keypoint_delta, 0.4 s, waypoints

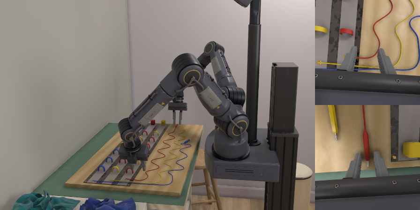R 101 640 2073, -6 97 -25, -98 0 22, 25. L -97 603 1350, 10 88 47, 98 1 -22, 41. Base. Camera 1478, -1 25 97, 100 3 0

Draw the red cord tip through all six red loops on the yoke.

R500504500476499506524500495 L500500500 B500500500
